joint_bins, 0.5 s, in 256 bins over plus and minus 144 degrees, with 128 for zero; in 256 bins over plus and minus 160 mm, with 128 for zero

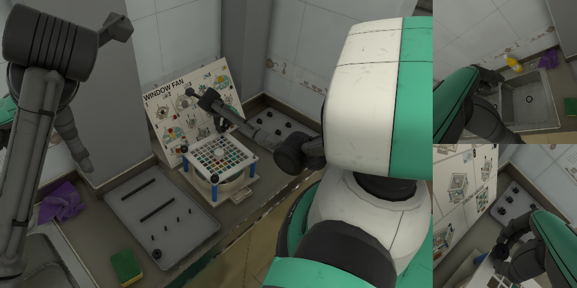R joints 31 15 8 66 -27 -93 83, 499 -487 908, 2 0 -100, -17 -99 -1, 20, tips 13 27 124, 24 63 125, 6 62 125, -10 41 57, -22 41 51. L joints 95 44 -46 110 73 -115 53, 423 174 1387, 0 0 -100, -100 0 0, 96, tips 15 12 123, 21 -106 124, 4 -106 125, -13 -107 122, -28 -104 102. Torso joints 393. Base. Camera 59 356 1719, 35 -64 -69, -87 -49 1

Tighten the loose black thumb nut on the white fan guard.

130 128 128 125 127 127 131 16 126 120 130 128 131 129 128 130 130 128 128 128 128 129 127 128 128 128 128 128 128 128 255 128 128 128 128 128 128 128 128 128 128 128 128 128 128 128 128 128 128 128
